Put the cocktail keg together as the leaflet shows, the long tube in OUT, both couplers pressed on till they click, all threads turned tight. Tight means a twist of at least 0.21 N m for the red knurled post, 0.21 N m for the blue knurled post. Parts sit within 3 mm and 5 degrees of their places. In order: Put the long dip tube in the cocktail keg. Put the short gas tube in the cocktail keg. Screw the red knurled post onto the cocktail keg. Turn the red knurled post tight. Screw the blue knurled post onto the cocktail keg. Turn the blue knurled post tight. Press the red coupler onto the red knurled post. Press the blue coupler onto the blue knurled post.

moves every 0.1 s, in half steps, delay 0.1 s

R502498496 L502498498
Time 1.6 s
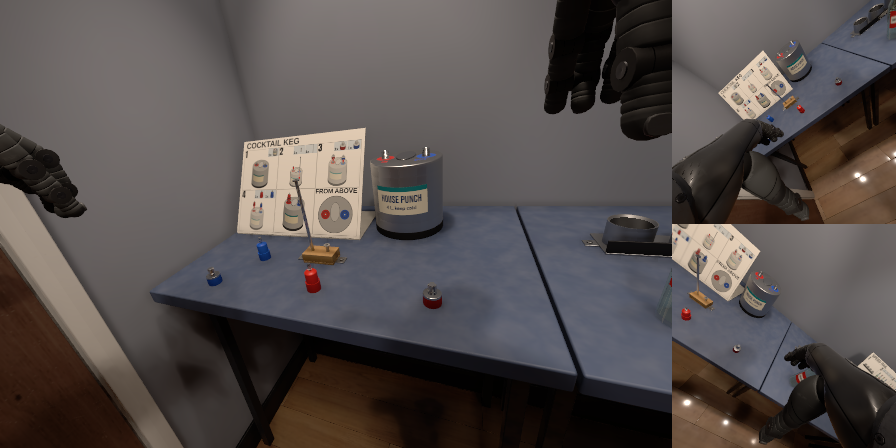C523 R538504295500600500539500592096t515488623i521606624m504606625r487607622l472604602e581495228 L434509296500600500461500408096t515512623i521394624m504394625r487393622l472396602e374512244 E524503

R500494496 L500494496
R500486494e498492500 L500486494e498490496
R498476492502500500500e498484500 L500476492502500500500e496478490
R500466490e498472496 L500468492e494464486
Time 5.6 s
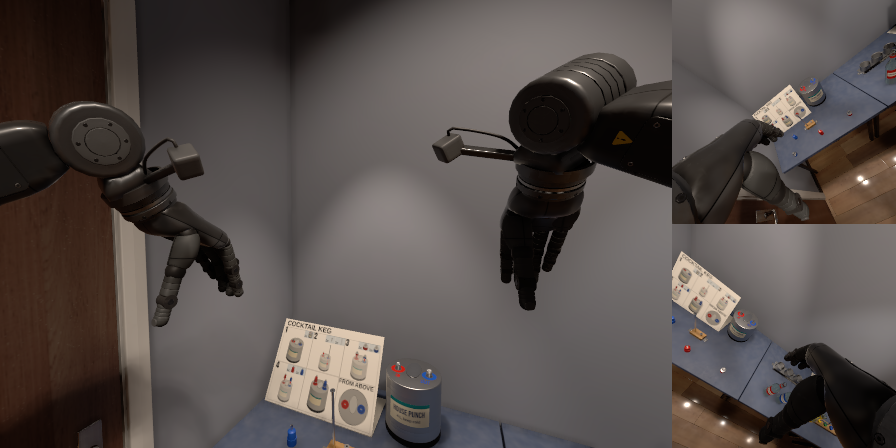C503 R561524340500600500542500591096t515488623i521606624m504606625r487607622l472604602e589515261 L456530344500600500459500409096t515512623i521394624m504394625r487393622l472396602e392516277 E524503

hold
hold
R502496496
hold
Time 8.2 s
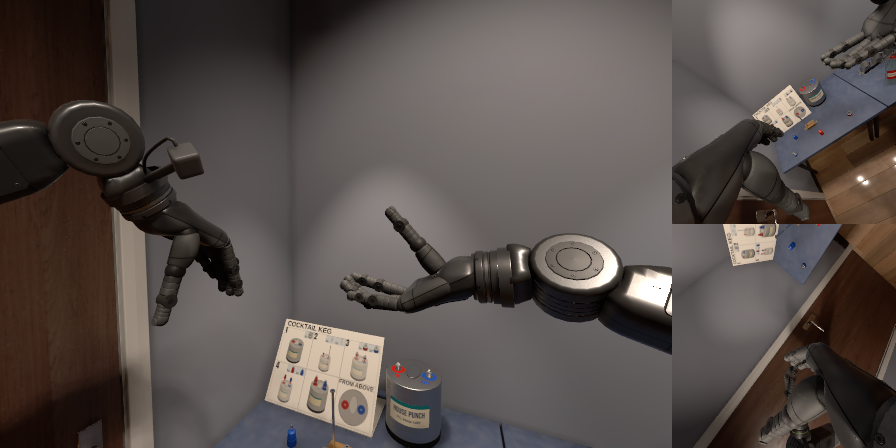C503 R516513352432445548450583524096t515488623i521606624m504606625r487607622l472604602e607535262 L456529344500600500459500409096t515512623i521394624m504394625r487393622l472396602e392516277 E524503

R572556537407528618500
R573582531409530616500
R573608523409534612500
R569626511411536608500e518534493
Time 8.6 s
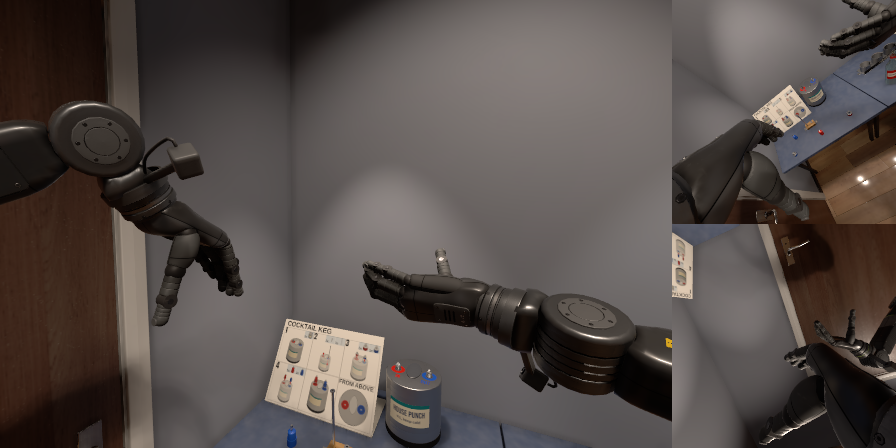C503 R532525363492465593403523500096t515488623i521606624m504606625r487607622l472604602e612543261 L456529344500600500459500409096t515512623i521394624m504394625r487393622l472396602e392516277 E524503

R564638495413540602500e518528489
R555644479416542594500e516526489 L502498498
R546648462420546586500e514528491
R536642448427548575500e512522491
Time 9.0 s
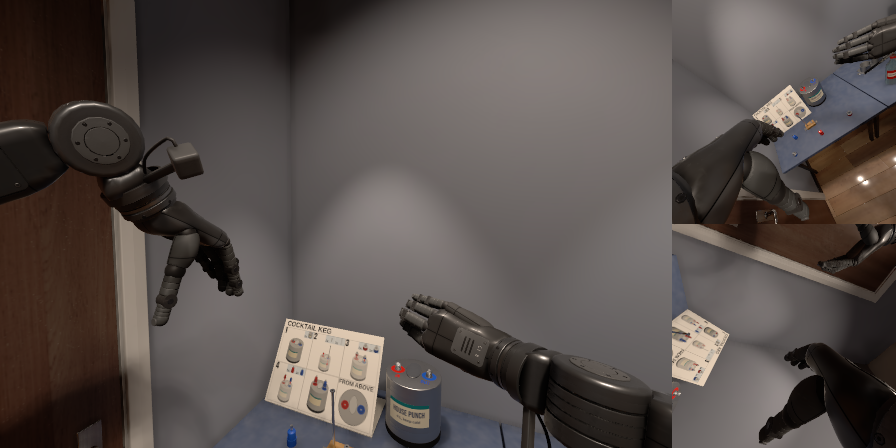C503 R546556363520536591414462534096t515488623i521606624m504606625r487607622l472604602e616550259 L456529344500600500459500409096t515512623i521394624m504394625r487393622l472396602e392516277 E524503

R529636437431550567500e510518492
R525624429437550557500e510520492
R520610423440548549500e510522492
R514592423448544538500e510518492
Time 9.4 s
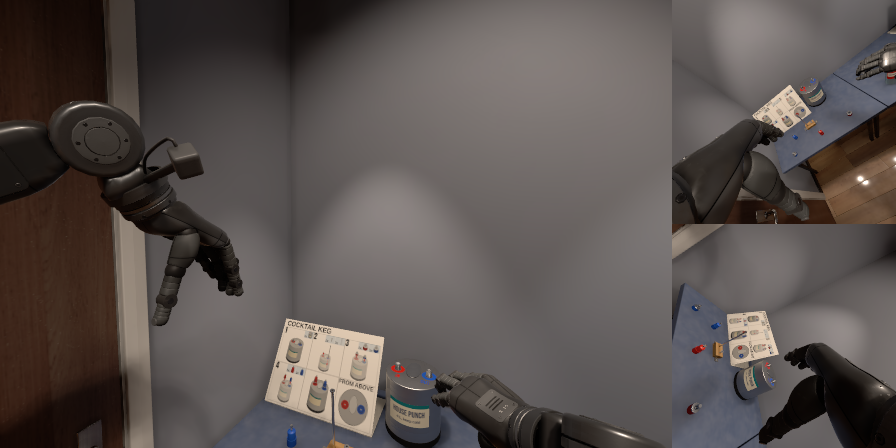C503 R553587350516584552455460580096t515488623i521606624m504606625r487607622l472604602e618555257 L456529344500600500459500409096t515512623i521394624m504394625r487393622l472396602e392516277 E524503

R511578425453540530500e504512496
R509564432459536524500e504512496
R509550442467530518500e506510494
R506536452474524511500
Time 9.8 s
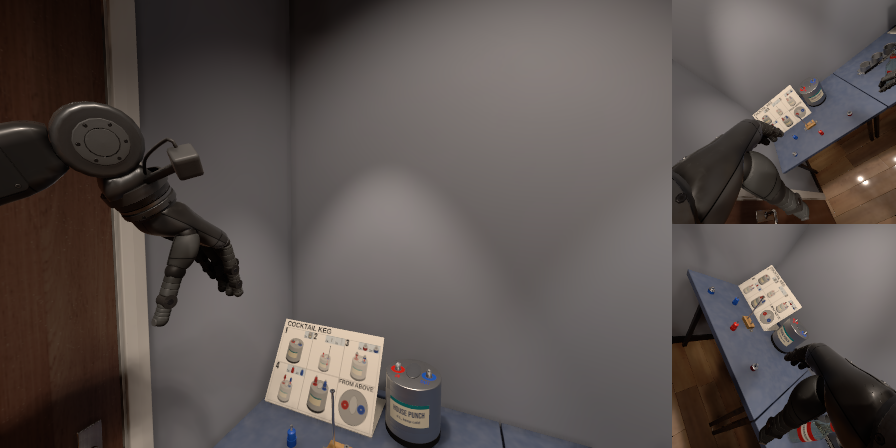C503 R555605334505599516489485598096t515488623i521606624m504606625r487607622l472604602e620559255 L456529344500600500459500409096t515512623i521394624m504394625r487393622l472396602e392516277 E524503

R504524466482516507500
R503516478488510505500
R503506488
hold
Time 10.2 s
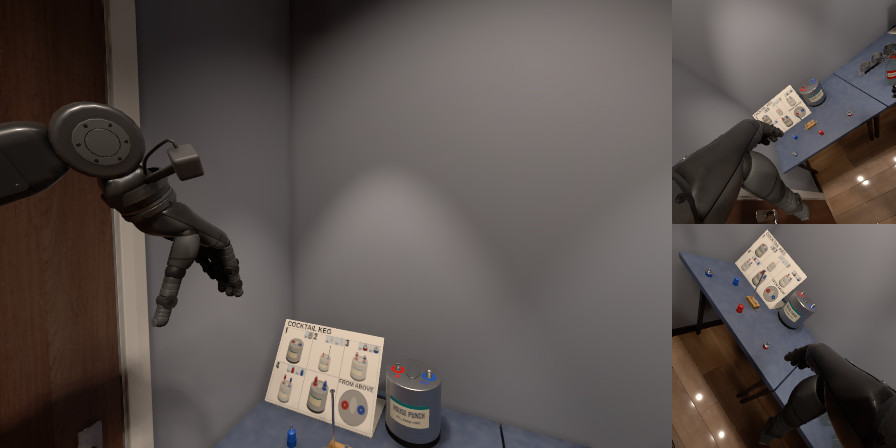C503 R556612325500600501503499600096t515488623i521606624m504606625r487607622l472604602e621560255 L456529344500600500459500409096t515512623i521394624m504394625r487393622l472396602e392516277 E524503

hold
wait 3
R502496498
hold
hold
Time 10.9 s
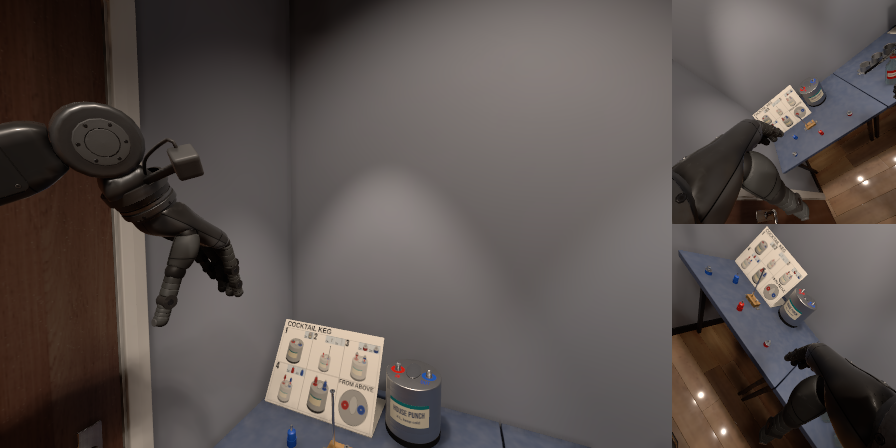C503 R556612325500600500503500600096t515488623i521606624m504606625r487607622l472604602e621560254 L456529344500600500459500409096t515512623i521394624m504394625r487393622l472396602e392516277 E524503

hold
B501500501
B505500505
B512499511
B520498518
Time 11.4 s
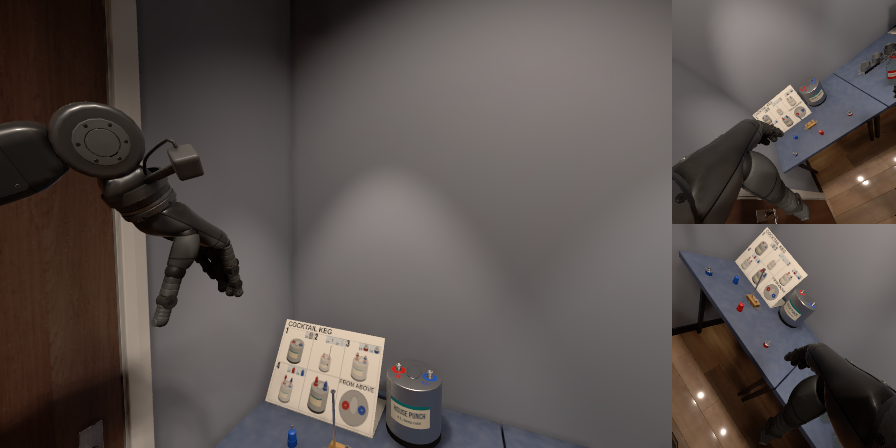C503 R556611325500600500503499600096t515488623i521606624m504606625r487607622l472604602e621560255 L456529344500600501459501409096t515512623i521394624m504394625r487393622l472396602e392516278 E524503

L508500508498500502500 B528498525
B536498531
B542497537
B548497543
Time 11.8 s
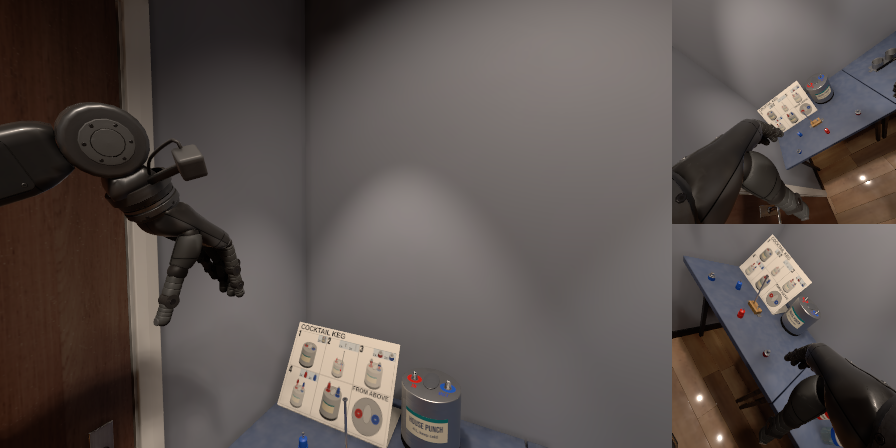C503 R556611326500600501503499600096t515488623i521606624m504606625r487607622l472604602e621560256 L457529345500600500459500409096t515512623i521394624m504394625r487393622l472396602e393515279 E524503

B553497548
B557498552
B560498554
B563497557
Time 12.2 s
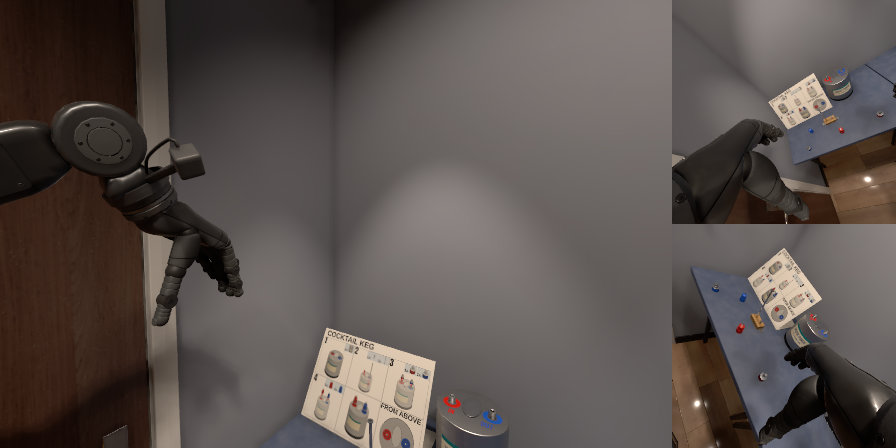C503 R556611325500600501503499600096t515488623i521606624m504606625r487607622l472604602e621560255 L456529344500600500459500409096t515512623i521394624m504394625r487393622l472396602e392516278 E524503

B564497558
B565497558
B564497557
B562497556
